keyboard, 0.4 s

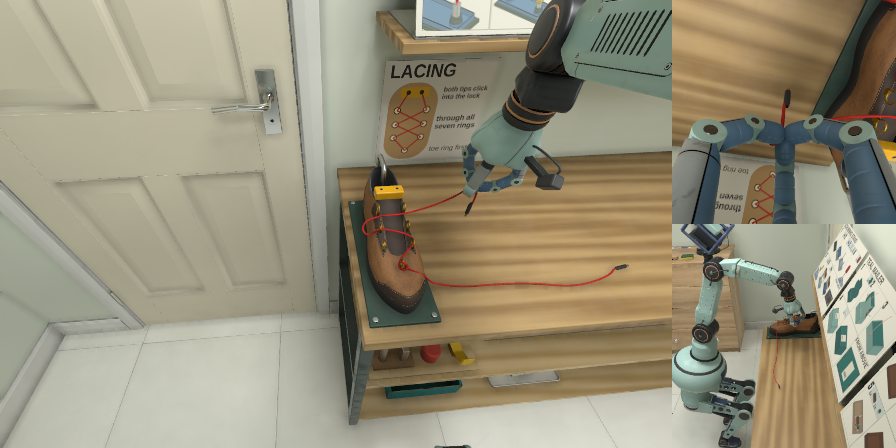R 246 335 415, -5 98 20, -98 -9 20, 0, tips 0 -8 134, 6 5 134, -5 4 133. Base. Head -5 46. Camera 1305, 0 72 70, 100 0 0

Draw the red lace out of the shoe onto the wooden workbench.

> d77 f61 w23 k1 q12 l3
